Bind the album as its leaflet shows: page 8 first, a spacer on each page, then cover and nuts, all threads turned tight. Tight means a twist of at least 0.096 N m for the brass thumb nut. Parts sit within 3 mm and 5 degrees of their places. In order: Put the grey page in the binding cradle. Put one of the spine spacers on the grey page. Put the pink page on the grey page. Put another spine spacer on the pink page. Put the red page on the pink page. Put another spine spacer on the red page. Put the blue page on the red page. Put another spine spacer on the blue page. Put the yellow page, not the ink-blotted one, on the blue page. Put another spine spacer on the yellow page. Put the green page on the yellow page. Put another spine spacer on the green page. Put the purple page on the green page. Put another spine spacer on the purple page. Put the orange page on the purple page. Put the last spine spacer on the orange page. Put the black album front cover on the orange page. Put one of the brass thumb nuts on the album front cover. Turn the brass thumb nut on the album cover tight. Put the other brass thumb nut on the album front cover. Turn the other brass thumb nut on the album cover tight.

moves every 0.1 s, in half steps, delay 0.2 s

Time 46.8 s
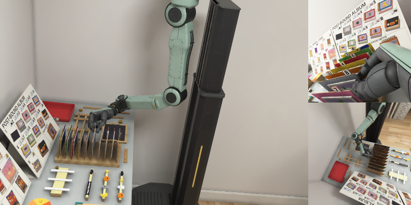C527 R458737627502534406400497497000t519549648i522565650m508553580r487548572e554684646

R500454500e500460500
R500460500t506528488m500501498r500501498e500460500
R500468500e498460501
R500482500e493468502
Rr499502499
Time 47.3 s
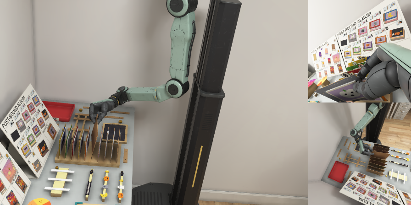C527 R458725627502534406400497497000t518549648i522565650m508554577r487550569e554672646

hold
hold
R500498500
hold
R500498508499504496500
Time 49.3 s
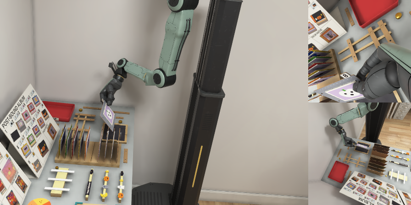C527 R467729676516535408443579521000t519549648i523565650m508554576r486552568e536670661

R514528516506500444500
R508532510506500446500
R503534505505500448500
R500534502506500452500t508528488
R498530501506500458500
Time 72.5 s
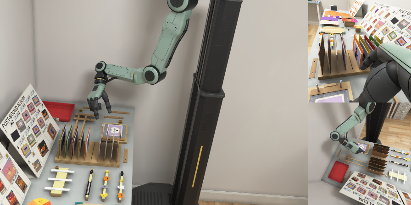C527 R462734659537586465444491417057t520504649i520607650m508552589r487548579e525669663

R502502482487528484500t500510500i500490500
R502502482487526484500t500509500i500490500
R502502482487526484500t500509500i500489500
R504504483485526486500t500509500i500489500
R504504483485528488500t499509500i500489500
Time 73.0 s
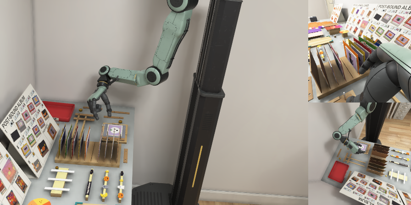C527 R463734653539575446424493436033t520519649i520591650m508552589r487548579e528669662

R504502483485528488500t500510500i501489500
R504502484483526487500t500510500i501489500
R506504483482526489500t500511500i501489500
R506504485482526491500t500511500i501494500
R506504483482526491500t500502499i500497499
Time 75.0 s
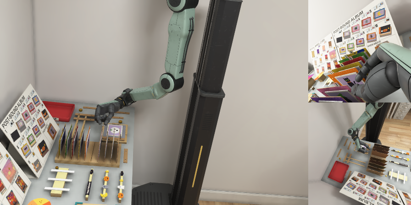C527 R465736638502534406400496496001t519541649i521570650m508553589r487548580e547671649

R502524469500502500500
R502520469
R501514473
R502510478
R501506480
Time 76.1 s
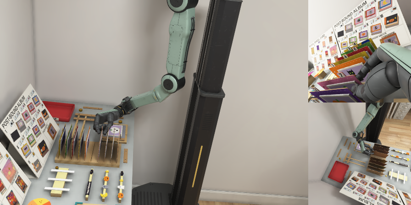C527 R465742627502534406400497497000t519542648i521570650m508553590r487548580e548671649

Rt500505500i501494500
hold
Rt500504500i501494500
Rt500503499i500495498
Rt502515495i503484494m500500497r500501497
R500494500t503526489i505475488m500499496r500500496
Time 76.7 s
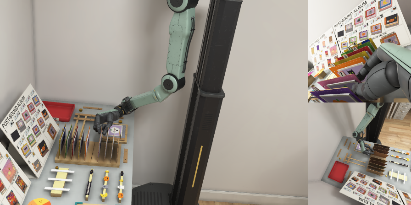C527 R466742627502534406400497497000t519545649i522565651m508553590r487548580e549671649

R500478500t504530487i506472486
R500462506499504498500i505471486m500500496r500500497
R501448521499512489500m500500496r500500497
R500440539497518481500m500500496r500500497
R502440558498520475500m500500496r500501497
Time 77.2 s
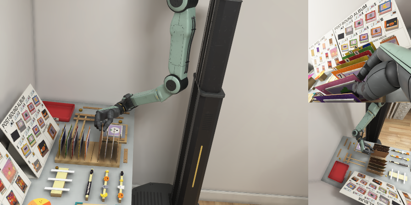C527 R465734629499534406400501502000t518547648i523564650m508552583r487548574e555670644

R501448579499518473500m500500496r500501497
R500464597498510475500
R499480609501504473500m500501497r500501497
R498492615502502469500
R502498608503500464500
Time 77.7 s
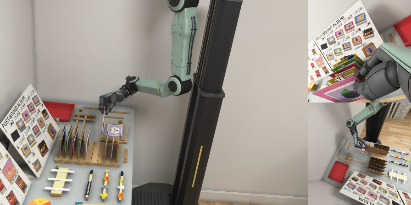C527 R466722655495536407405528516000t518548648i523564650m508553577r487550569e553670642

R505506586504500453500t506528488m500501499r500501498
R507516562505500448500
R507522539506500446500
R506526526506500444500
R507526520506500444500
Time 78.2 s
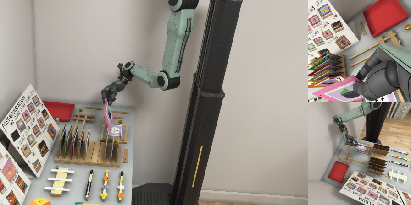C527 R468725673508537407424563519000t518548648i523564650m508554576r487551567e541671656

R507526520506500446500
R508528518506502446500
R506528516506502446500t507528487r500501500
R503532511506500446500
R500534506506500446500
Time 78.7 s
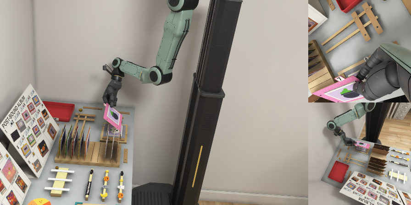C527 R471734679526531409472593523000t518548648i523564650m508554576r487552567e530669666

R499534504506502450500
R498530501505502456500
R498524500504500466500
R500516500504500476500
R500508500503500488500
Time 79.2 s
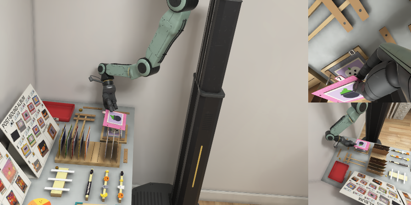C527 R471741680535521409511596526000t518548648i523564650m508554576r487552567e513663677

hold
Rt508528488
hold
R500502500502500499500
R500504500505500497500
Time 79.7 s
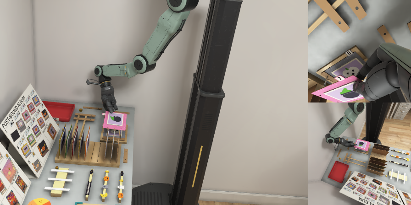C527 R471742680536520409516595527000t519548648i523564650m508554576r487552567e510662678

R500508500507500496500
R502508500510500494500
R501506502510502494500
R500504500507502498500
hold
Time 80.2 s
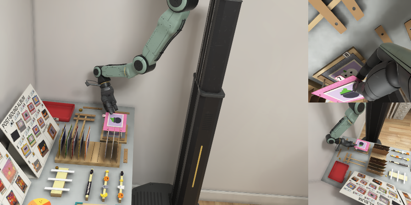C527 R472744680537525410520592534000t519548648i523564650m508554576r487552567e510662676

hold
hold
R501502502500498500500
R501504504500498502500
R501506502t509528487
R500506500
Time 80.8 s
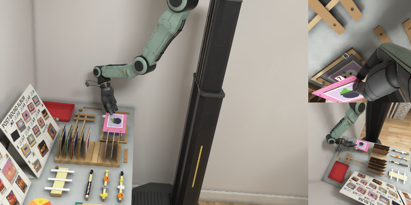C527 R472745680537526411520591535000t519548648i523564650m508554576r487552567e510662676

R500504498
R499504496
R501504494
R501504496
hold
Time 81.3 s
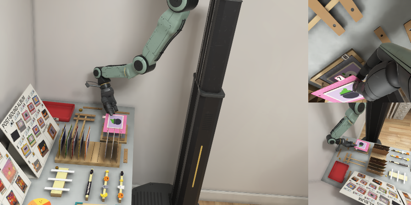C527 R472746680537526411519592535000t519548648i523564650m508554576r487552567e510662676

R498502501
R497502503
R499502504
R501504502
R502506500
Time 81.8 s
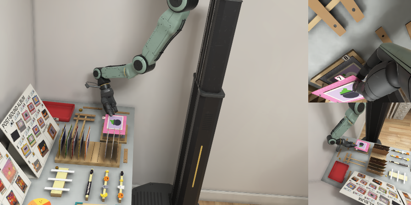C527 R471747680537526411519592535000t519548648i523564650m508554576r487552567e509662677

R500508498
R500510498
R500508500
hold
Rt510528487i505472486
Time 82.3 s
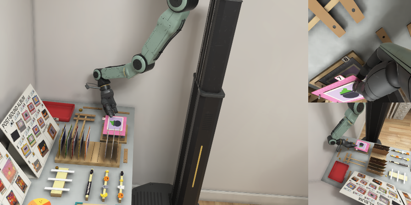C527 R472749680537526411519592535000t519548648i523564650m508554576r487552567e508661678

hold
Rt508522492i504478491
R498498500502500500500t503508498i502492498
R499498498504500499500t500500499i501500500
R501500496506500500500t500500499i501501500
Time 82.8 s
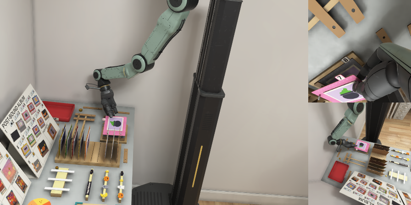C527 R472749680537526411519592535000t519547648i522564650m508554576r487552567e509661677

R501500496508500500500t500500499
R501500496508500500500t501500500i500501500
R500500498508500500500t501498500i500502499
R500500498506500500500t501496500i500504499
R500498500504500501500
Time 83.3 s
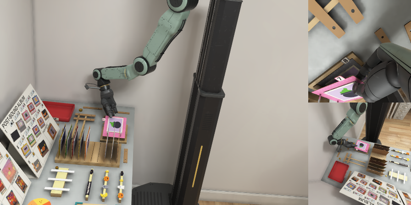C527 R472749679537534413519588543000t519545648i523567651m508554576r487552567e512663673

R498498510502500500500t500499500
R497500522t500501500
R495500530i500499500
R495496530500496500500
R491486520505484503500
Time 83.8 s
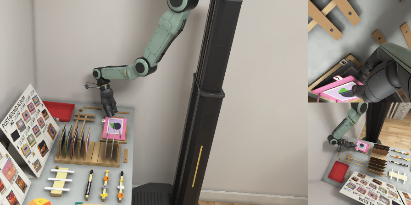C527 R471749682537535414519588544001t519542648i523570650m508554576r487552567e511662675

R485476511511472507500t500499500i499501500m500500502r500498504
R482468498514458510500t500499501m500498508r500498506
R482462491515450512500m500499506r500499506
R486466484513448514500t500499501m500499508r500499507
R489472479511446515500i499501500m500500506r500499506
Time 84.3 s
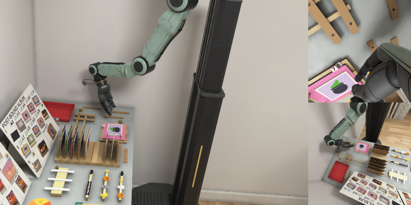C527 R468744686555545430501584554001t519542648i522571650m508553581r487550572e511664670

R494474474508446517500m500500506r500499505
R497474472508446518500r500499503
R496476474508448518500
R498478475508452517500
R499482479505462512500
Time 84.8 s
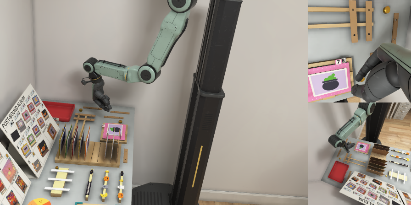C527 R466736682573562469459574553002t519541649i521572650m508553589r487548579e522668659

R499488487504474507500
R499494496501488504500
R500500498
hold
R500500500
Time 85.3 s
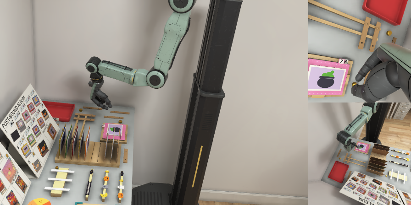C527 R466733679572569492440567543002t519541649i521572650m508553589r487548580e528670655

hold
Rt500494501i499508502
Rt500478503i498525503
Rt500463502i498542501
Rt500455498i499539498
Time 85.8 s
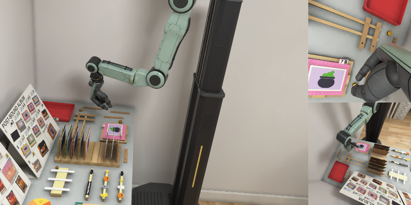C527 R466733679572569491440568543014t519534650i520581652m508553589r487548580e528670655

Rt501467496i501528495
Rt501481496
Rt500493498i500507498
hold
Rt500504501i500501500
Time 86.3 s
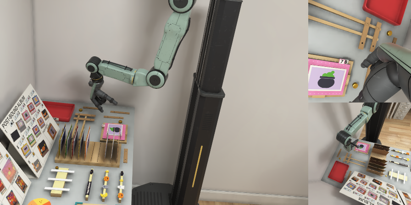C527 R466733679572569491440568543080t520488648i520622649m508553589r487548580e528670655

R496500499500490502500t500508501i500494501
R490502499500480506500t500511501i500490501
R484504500498468514500t500511500i500490500
R479504501498454518500t500510500i500490500
R477504500495448519500t500510500i500490500
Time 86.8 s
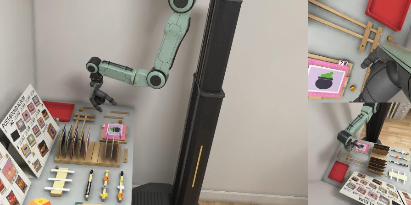C527 R463734680568573501431564533065t520499649i520613650m508553589r487548580e530670655

R475504502493446521500t500509498i500490497
R474506504493446521500t500510492i500489491
R476506504491446520500t501511486i501490486
R476504504487446519500t502511482i502491484
R476504504485446517500i502491489
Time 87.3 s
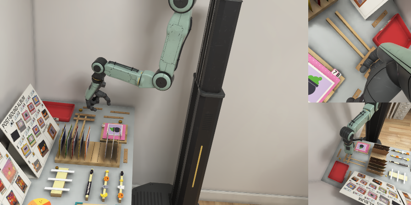C527 R455736682543586528414548482036t521518638i521593638m508553589r487548580e537671653

R478506507486446515500t501506493i502491495
R477506509484446514500t500507498i501490499
R477506509481446512500t500509500i501495500
R475506508479446509500t500508500i500495500
R475506508480446507500t500502500i500497500
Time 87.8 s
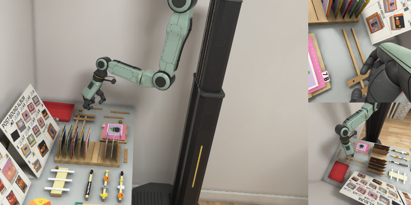C527 R448737683517594529429533438019t522529629i523581630m508553589r487548580e535671655

R475504510480444505500t500500499
R472504512479444503500t500501500i500499500
R470506511477446500500
R472506512480452499500t500501500i500497499m500500499r500500499
R475504510484458498500t500501500i500500499m499500500r500501500
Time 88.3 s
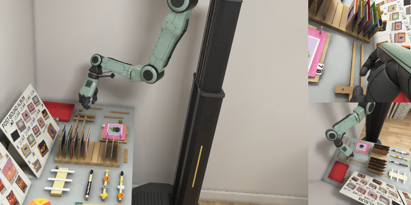C527 R439739685500599512476512404013t522533629i523578631m508553589r487548580e517666666

R477504509486462498500t500501500i500501500r500501500
R480504505488468497500m500500501r500500501
R484502504490476498500
R491500502494488499500
hold
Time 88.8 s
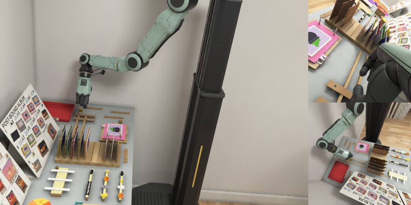C527 R433741687500600500506500400012t522534629i523579630m508553590r487548580e498657677

hold
hold
hold
R500506500e500506500
R500520500e500520500
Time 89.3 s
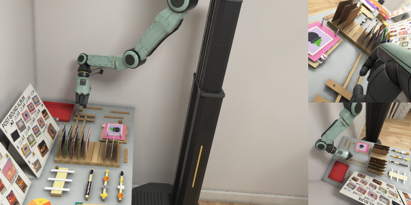C527 R433741687500600500506500400012t522534629i523579630m508553590r487548580e497656678

R500536500e500534500
R500546500e498540501
R500548502e498538501
R500544502e498538501
R500532500e502542499
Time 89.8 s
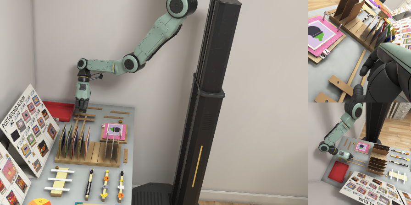C527 R433751687500600500506500400012t522534629i523579630m508553590r487548580e496664678

R500516498e505534495
R500504498
hold
hold
hold
